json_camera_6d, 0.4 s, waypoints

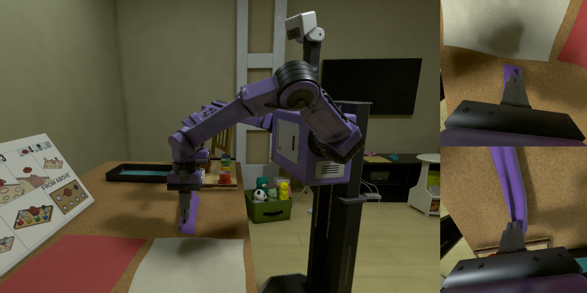R -90 129 923, 1 97 24, -100 0 6, 2. L -102 196 734, 0 99 12, -100 0 6, 2. Base. Camera 410, -1 -98 -22
{"right": {"position": [-0.090, 0.129, 0.923], "rotation": [-0.063, 0.239, -0.969, -0.998, -0.004, 0.064], "gripper": 0.002}, "left": {"position": [-0.102, 0.196, 0.734], "rotation": [-0.062, 0.122, -0.991, -0.998, -0.003, 0.062], "gripper": 0.002}, "base": [0.000, 0.000, 0.000]}

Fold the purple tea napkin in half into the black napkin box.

{"right": {"position": [-0.089, 0.120, 0.921], "rotation": [-0.063, 0.228, -0.972, -0.998, -0.006, 0.063], "gripper": 0.002}, "left": {"position": [-0.102, 0.185, 0.733], "rotation": [-0.062, 0.110, -0.992, -0.998, -0.006, 0.061], "gripper": 0.002}, "base": [0.000, 0.000, 0.000]}
